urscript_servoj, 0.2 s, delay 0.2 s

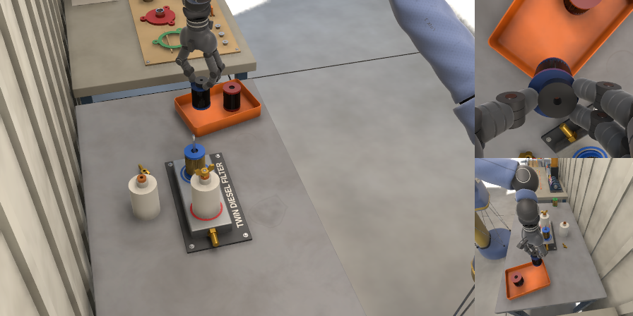R joints -10 124 -23 73 -67 42 -49, 501 -993 163, 0 0 -100, -60 80 0, 32, tips 0 -27 176, 15 28 178, -15 27 178. Torso joints 534. Base. Camera 1035 263 1164, -33 -63 -70, -89 46 1
servoj([-0.1805, 2.1710, -0.3946, 1.2708, -1.1607, 0.7350, -0.8497])
rq_move(202)
set_thumb([0.000, -0.027, 0.176])
set_index([0.015, 0.028, 0.178])
set_middle([-0.015, 0.027, 0.178])
set_torso([0.534])
set_base([0.000, 0.000, 0.0000])

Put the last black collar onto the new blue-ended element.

servoj([-0.1842, 2.2593, -0.3180, 1.3907, -1.1600, 0.7633, -0.9656])
rq_move(227)
set_thumb([0.000, -0.018, 0.173])
set_index([0.015, 0.021, 0.176])
set_middle([-0.015, 0.019, 0.176])
set_base([0.000, 0.000, -0.0005])
